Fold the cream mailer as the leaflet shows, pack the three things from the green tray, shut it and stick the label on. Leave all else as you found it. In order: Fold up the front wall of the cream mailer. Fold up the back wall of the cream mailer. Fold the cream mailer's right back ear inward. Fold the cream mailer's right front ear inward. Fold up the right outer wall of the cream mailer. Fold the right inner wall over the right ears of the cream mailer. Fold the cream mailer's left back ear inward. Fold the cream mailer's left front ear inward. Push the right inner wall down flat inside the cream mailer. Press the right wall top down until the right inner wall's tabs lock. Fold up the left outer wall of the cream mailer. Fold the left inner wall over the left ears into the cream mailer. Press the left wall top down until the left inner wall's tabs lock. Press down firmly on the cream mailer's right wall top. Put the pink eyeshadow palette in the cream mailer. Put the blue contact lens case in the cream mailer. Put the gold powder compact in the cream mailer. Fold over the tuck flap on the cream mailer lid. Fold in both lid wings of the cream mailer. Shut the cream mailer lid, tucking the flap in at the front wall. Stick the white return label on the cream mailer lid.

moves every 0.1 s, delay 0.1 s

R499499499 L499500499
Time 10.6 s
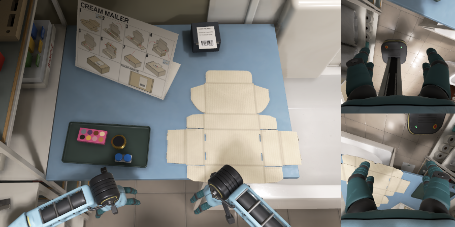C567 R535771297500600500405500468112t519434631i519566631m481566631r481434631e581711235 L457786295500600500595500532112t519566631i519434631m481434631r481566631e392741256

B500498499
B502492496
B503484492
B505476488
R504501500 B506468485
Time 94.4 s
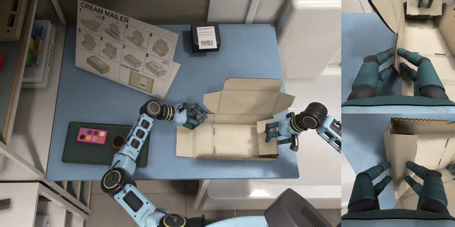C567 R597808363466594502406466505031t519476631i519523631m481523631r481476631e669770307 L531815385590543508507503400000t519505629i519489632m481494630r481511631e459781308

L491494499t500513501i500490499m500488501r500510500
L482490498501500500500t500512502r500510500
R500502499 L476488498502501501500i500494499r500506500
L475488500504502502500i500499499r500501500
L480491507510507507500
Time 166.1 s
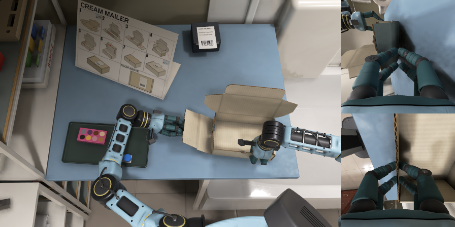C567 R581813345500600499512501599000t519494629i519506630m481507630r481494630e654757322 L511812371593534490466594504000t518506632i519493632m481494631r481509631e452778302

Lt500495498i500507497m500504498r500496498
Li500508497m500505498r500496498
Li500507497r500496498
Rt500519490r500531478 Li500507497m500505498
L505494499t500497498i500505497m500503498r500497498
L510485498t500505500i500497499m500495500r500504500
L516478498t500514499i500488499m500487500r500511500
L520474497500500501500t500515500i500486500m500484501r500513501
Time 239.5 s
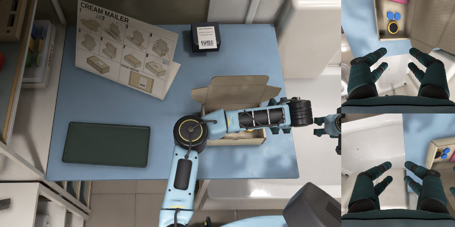C567 R630767357506596528401502514025t518479631i519521631m481521631r481479631e684722291 L591766364504591542488459590044t519530631i519470631m481469631r481531631e513720328

R532506577530510487500 L518458473511480463500t500495500i500507499m500508499r500492499
R536503576531509484500 L508457479504478462500t500502501i500497501m500498501r500503501
R540498574532508481500 L499458485498476462500t500505501m500493502r500508502
R542492571533508478500 L493459491494475463500m500494501
R542480565533510474500 L487462496491474464500r500503500
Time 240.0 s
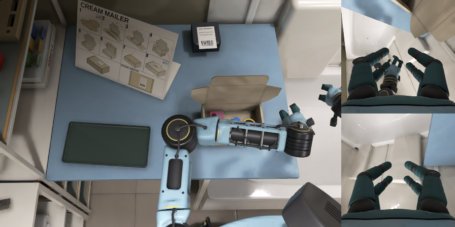C567 R646769392530571563406513531025t518479631i519521631m481521631r481479631e680726299 L598747354533573560439468572039t519528631i519473631m481473631r481527631e507720329

R539467558532513473500 L482464500488474465500i500499500
R533450545530519476500e473500532 L477467504485473467500
R526435531528524484500 L473470508483473468500
R516424513524530497500 L471472511481473470500
R507423497519533512500 L469475513480473471500e480510497
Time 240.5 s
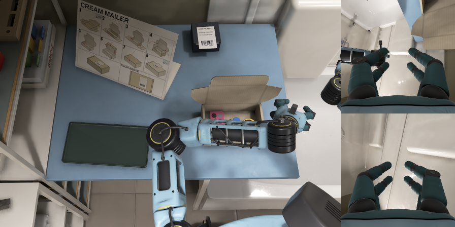C567 R662749415565525571424521562025t518479631i519521631m481521631r481479631e670727311 L590732355544565562411521542041t519529631i519471631m481471631r481529631e497726328

R493433483512532526500 L467477515479472472500e483511496
R479447476505526535500 L465479517478472473500e485510496
R464463474499518541500 L463481519476472475500
R451476477495510544500 L462484521475473476500
R439486485494501546500 L460486524474473476500
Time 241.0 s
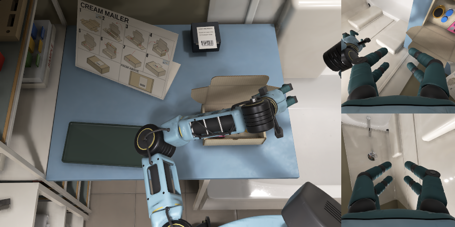C567 R656726407572552546454486588025t518479631i519521631m481521631r481479631e659719320 L575723363546567558423562490041t519529631i519471631m481471631r481529631e490731326

R432493492493495547500 L458490525473473477500
R429501493492492547500 L455494527472473479500
R429508491490492547500e481502510 L454499528470474480500
R432515487486493546500 L451507529469475481500
R436521484483495545500 L450515530467477482500
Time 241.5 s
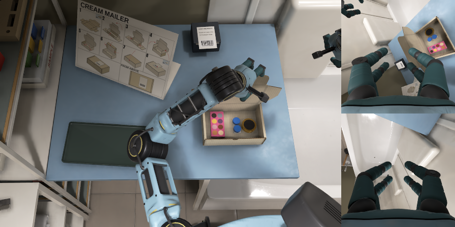C567 R626726403518590539464469588025t518479631i519521631m481521631r481479631e649717325 L556720374549574547462566436041t519529631i519471631m481471631r481529631e484735324

R441527482479497544500e490518505 L449528530466479484500
R446531482476499543500e490522503 L450540529466482486500
R452534486475502543500e491526502 L454553524467486488500
R456536491476506543500e490534501 L459563518469489491500
R461538499477511542500 L466572510471493493500
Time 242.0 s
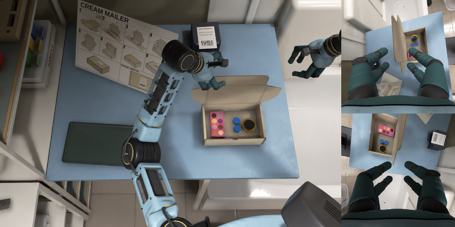C567 R600739396456590508480482596025t518479631i519521631m481521631r481479631e644725327 L534736387557579521497528404041t519529631i519471631m481471631r481529631e479740321

R468536504480514539500 L474569503475497495500
R480525504486511526500 L484548499484499497500
R491512501493506513500
L499505497
hold
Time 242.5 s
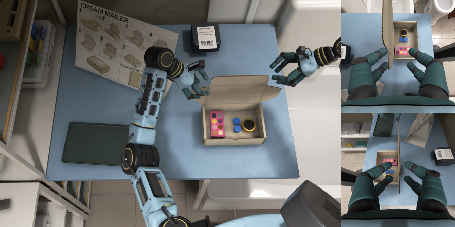C567 R589750397424565498498500600025t518479631i519521631m481521631r481479631e642739326 L526758388562578501502500400041t519529631i519471631m481471631r481529631e478747318

hold
hold
R500500499
hold
L501499499
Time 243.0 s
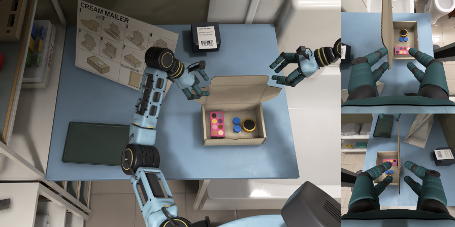C567 R589750397424565499498500600025t518479631i519521631m481521631r481479631e642739325 L526758388562578501502500400041t519529631i519471631m481471631r481529631e478747318

hold
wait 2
R486510499t500504500i500495500m500496500r500505500
R474520499500499500500
R468525499t500504500i500495500r500505500
R472522499t500504500i500495500m500496500r500505500
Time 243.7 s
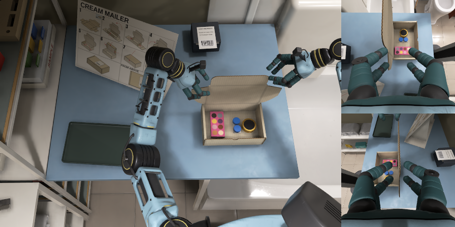C567 R585753397424565498498500600020t518482631i519518631m481519631r481482631e640741326 L526758388562578501502500400041t519529631i519471631m481471631r481529631e478747319

R480515498t500504500i500495500r500505500
R489509497t500504500i500495500m500496500r500505500
R495504498t500504500i500495500m500496500r500505500
Rt500504500i500495500m500496500r500505500
Rt500504500i500495500m500496500r500505500
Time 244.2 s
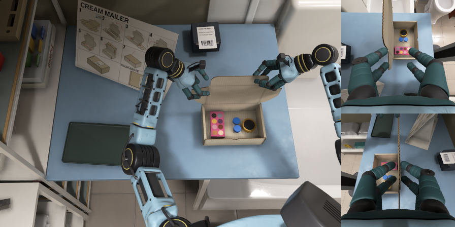C567 R577760397424565498497500600007t518488631i519511631m481514631r481489631e636744326 L526758388562578501502500400041t519529631i519471631m481471631r481529631e478747319

R500499497501500500500t500504500i500495500m500496500r500505500
R500499494505500500500t500504501i500499500m500496501r500501500
R500500491510500501500t500502500i500500499m500496500
R500500489513500501500i500497499m500499500r500503499
R501500488514500501500t501508495i500483492m500488493r500516492
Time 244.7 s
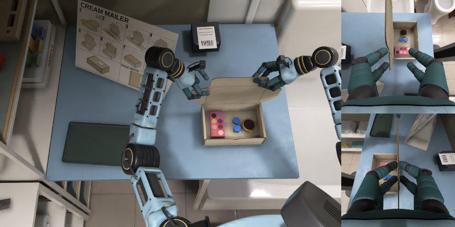C567 R576760396424565501497495600001t518492632i519509632m481509631r481492632e638747324 L526758388562578501502500400041t519529631i519471631m481471631r481529631e478747319

R501500488514500500500t500516491i500471484m500476486r500528484
R500501488514499500500t500521487i500465476m500469479r500534476
R500501489514499500500m500471480
R500501489514499501500t500519489
R500501489514499501500
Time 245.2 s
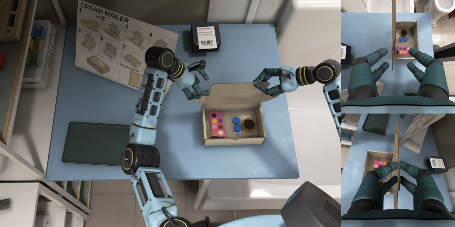C567 R577761392423563515497474596000t518495629i519508631m481506630r481494631e645755317 L526758388562578501502500400041t519529631i519471631m481471631r481529631e478747319

R501502489514500500500
R501502489514500500500
R501502489514500500500
R500503489514499500500
R500503489514499500500
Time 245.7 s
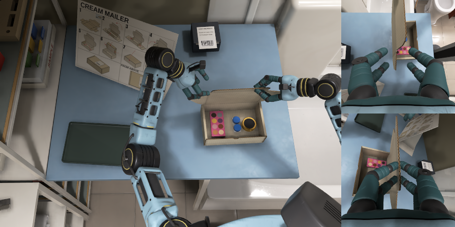C567 R577762388423557528498454589000t518495629i519508631m481506630r481494631e651762310 L526758388562578501502500400041t519529631i519471631m481471631r481529631e478747319

R500503489515499500500
R501504490515500500500
R500505491517500500500
R500505491520500500500e510510479
R500505492521499500500
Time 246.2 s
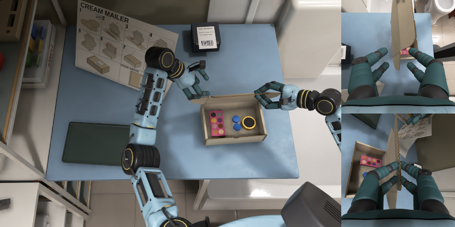C567 R577763384422549539498436577000t518496629i519508631m481506630r481493631e655767302 L526758388562578501502500400041t519529631i519471631m481471631r481529631e478747319

R501506492522499499500
R501507494522500499500t500517490
R500507494522500499500
R500507495522500500500
R500507495522500500500
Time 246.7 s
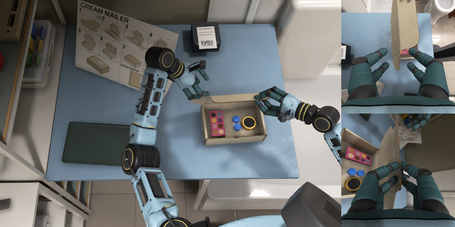C567 R577766382422534552499415553000t518496629i519508631m481506630r481493631e659772291 L526758388562578501502500400041t519529631i519471631m481471631r481529631e478747319

R499508496522500500500
R499508496522501499500 L502500498
R499508497522501499500 L512503497500500501500
R499509497521501499500 L523506495500499502500
R500509498521500499500 L532507495
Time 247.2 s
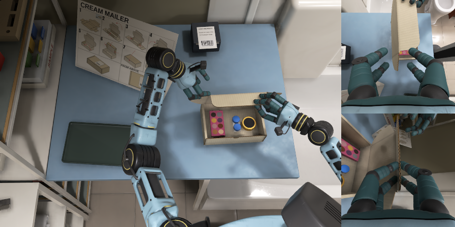C567 R577769380421514560500403523000t518496629i519508631m481506630r481493631e659776283 L527758388562579501502500400041t519529631i519471631m481471631r481529631e479747319

R501509499521500499500 L535507494500499502500
R500508500522501499500 L536508494
R500508500522501499500 L534509494500500502500
R500508500522501499500 L532513496500500502500
R500508500521501500500 L528515498500500502500
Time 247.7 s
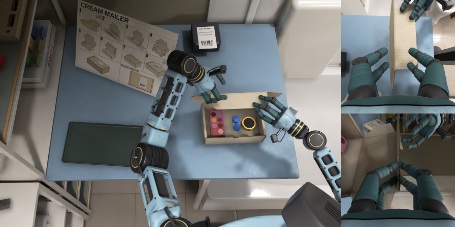C567 R577772380421495561501400492000t518496629i519508631m481506630r481493631e650783276 L542762386559581501503500400041t519529631i519471631m481471631r481529631e485750320

R499505500515501500500t500516491i500465475 L519512500
R499502500
hold
R499500499502500499500 L500499498501500500500
hold
